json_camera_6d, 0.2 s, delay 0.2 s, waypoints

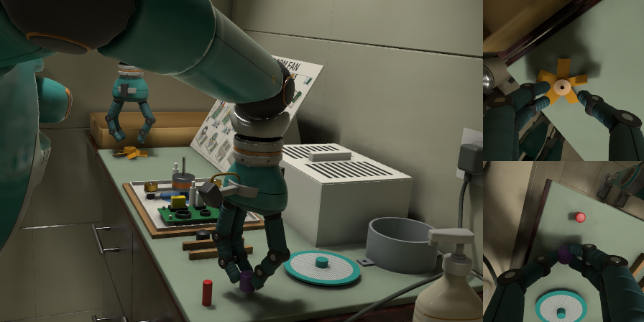R 10 141 704, -6 97 25, -71 -22 67, 11, tips 0 -15 145, 12 14 146, -12 14 147. L -274 -62 1372, -5 97 25, 97 11 -22, 37, tips 0 28 146, 12 -26 146, -12 -26 147. Base. Camera 362, 6 -97 -25
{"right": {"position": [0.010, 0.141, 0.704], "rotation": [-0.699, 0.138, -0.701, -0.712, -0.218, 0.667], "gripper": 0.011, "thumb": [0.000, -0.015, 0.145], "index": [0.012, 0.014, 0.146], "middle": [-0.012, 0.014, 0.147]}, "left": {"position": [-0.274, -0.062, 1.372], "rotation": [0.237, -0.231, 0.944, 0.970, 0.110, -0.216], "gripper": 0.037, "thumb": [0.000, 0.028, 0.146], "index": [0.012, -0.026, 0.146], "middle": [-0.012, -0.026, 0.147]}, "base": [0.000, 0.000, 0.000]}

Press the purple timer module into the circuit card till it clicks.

{"right": {"position": [-0.016, 0.100, 0.759], "rotation": [-0.424, 0.202, -0.883, -0.903, -0.159, 0.398], "gripper": 0.000, "thumb": [0.000, -0.005, 0.141], "index": [0.012, 0.007, 0.144], "middle": [-0.012, 0.004, 0.143]}, "left": {"position": [-0.275, -0.062, 1.372], "rotation": [0.248, -0.226, 0.942, 0.967, 0.114, -0.227], "gripper": 0.037, "thumb": [0.000, 0.028, 0.145], "index": [0.012, -0.026, 0.146], "middle": [-0.012, -0.027, 0.146]}, "base": [-0.001, 0.000, 0.000]}
